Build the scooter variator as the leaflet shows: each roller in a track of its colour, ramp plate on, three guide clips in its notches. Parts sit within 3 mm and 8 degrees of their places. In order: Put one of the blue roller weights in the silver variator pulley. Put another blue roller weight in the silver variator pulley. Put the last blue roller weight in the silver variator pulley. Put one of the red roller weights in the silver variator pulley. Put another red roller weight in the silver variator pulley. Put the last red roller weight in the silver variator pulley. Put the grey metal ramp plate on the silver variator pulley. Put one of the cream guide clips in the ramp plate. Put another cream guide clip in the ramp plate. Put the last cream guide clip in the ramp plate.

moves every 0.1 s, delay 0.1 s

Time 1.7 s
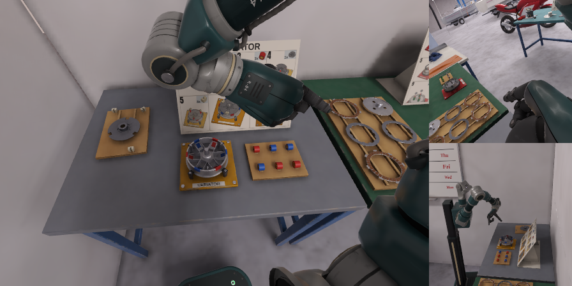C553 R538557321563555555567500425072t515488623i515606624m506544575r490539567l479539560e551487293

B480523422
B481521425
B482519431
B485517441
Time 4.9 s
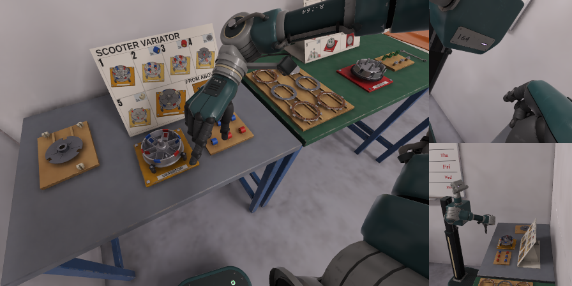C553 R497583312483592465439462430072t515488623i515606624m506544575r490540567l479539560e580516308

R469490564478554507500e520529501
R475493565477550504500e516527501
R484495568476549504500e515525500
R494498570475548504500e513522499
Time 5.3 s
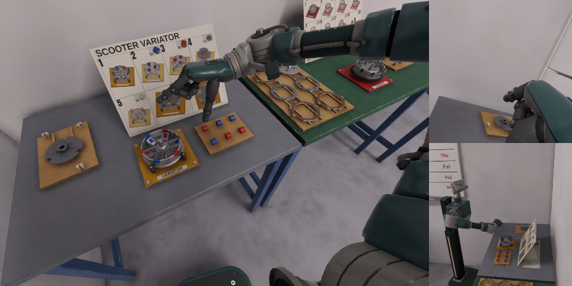C553 R483578338445576465418443503072t515488623i515606624m506544575r490540567l479539560e587527309

R500503565476545503500e511520499
R500508552480539501500e506517501
R498511540484535499500e503514502
R498512532486532497500e500511503
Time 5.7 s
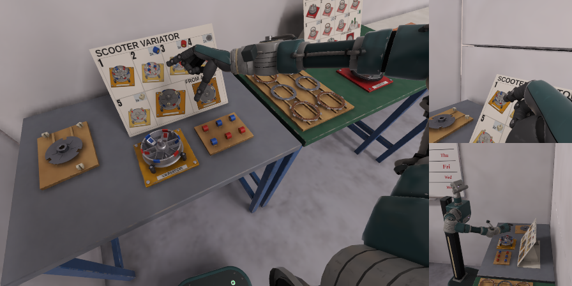C553 R482579364426565482442452566072t515488623i515606624m506544575r490540567l479539560e591535309

R502513528486531497500
R506513526487530497500
R511514522487530497500e498510504
R514515519488529497500e497507504
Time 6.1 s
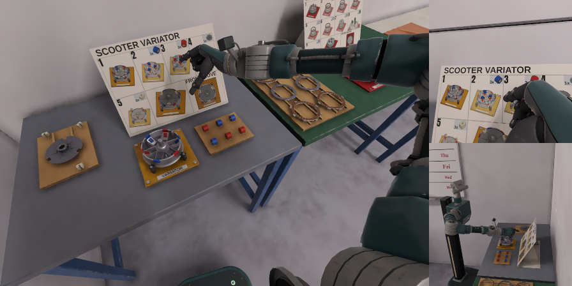C553 R483585378425566501475471592072t515488623i515606624m506544575r490540567l479539560e591539310

R517515515488529498500e497508504
R520515511489528497500e497510504
R522514507489527497500e498509503
R524514503490526497500e498509503
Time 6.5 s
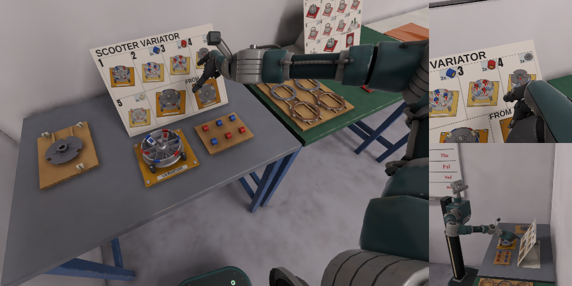C553 R490592386431570518514488598072t515488623i515606624m506544575r490540567l479539560e590542312

R524513500491525497500e498509503
R525512497492524496500e497507503
R525510494493523496500e498506502
R524508492494522496500e499508502
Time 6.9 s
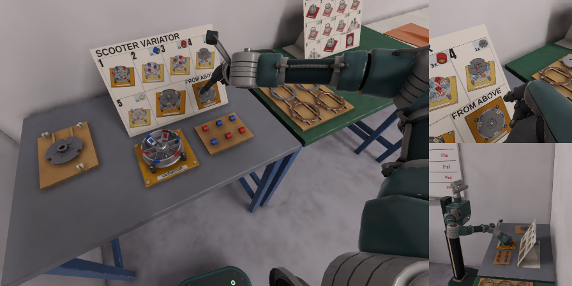C553 R501598387443576531547499588072t515488623i515606624m506544575r490540567l479539560e589546313

R523507490494520496500e498506502
R522506490494518495500e498505502
R520505489495516495500e498507502
R518503489496515496500e498507502
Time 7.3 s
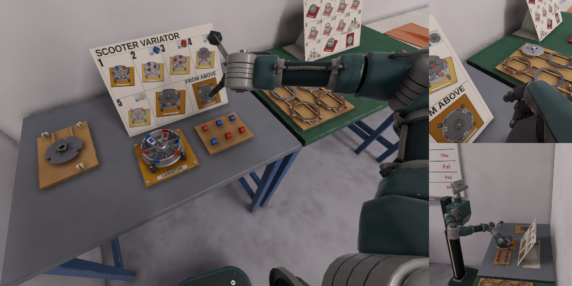C553 R512601384457582539570503571072t515488623i515606624m506544575r490540567l479539560e589548313

R517503489497513496500e499505501
R515501489497512496500e499504501
R513501490498510497500
R510500491498508497500
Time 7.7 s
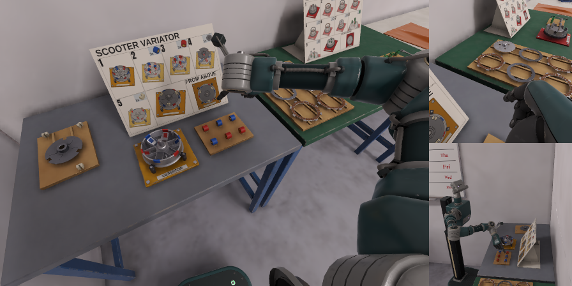C553 R520602380470586542583502556072t515488623i515606624m506544575r490540567l479539560e589550314

R508500493499506498500
R505499495499505498500
R503499496
hold
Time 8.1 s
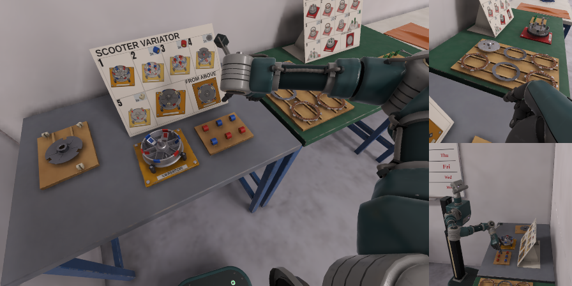C553 R524603377476587543588501548072t515488623i515606624m506544575r490540567l479539560e588550314

hold
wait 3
R498499498
hold
hold
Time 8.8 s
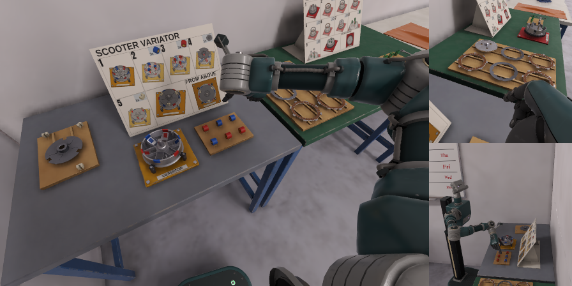C553 R524602377477588543588500547072t515488623i515606624m506544575r490540567l479539560e588550314

R499499499
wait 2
R498502498t500504501i500497501
R497508497t500509502i500491502
R495524495t500511501i500489501
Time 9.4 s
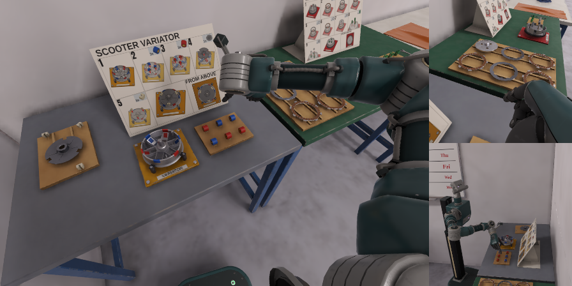C553 R524603377477587543588500547071t515489623i515605624m506544575r490540567l479539560e588550314

R494538494t500513500i500488500
R494546494500501500500t500510500i500489500
R495543495t500511500i500488500
R497534497t500512500i500487500
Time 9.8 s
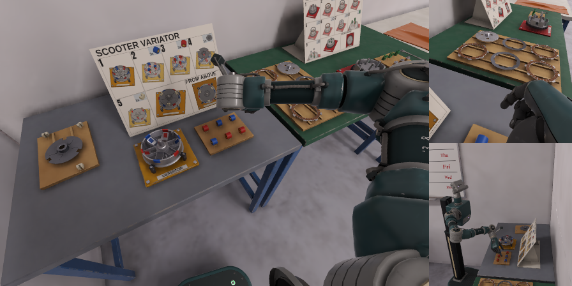C553 R522616375477588543588500547047t515504625i515589625m506544575r490540567l479539560e586557316

R499523498t500511500i500488500e495509502
R500512498t500510500i500489500
Rt500509500i500495500
Rt500503500
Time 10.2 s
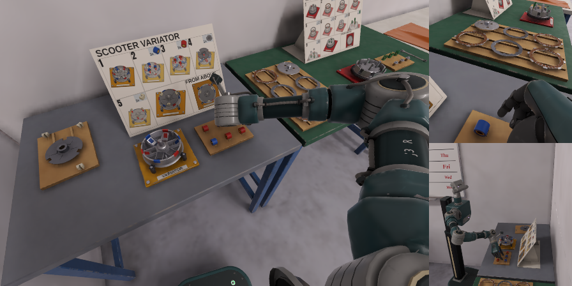C553 R521627375477588543589500547026t515517625i515574626m506544574r490540567l479539560e584562317

Rt500505499i500491499m500500499r500500499l500501499
Rt500501500i500498500m500499500l500501500
Rt500505499i500496499m500500499
R498500502t500501500i500502500m500500501
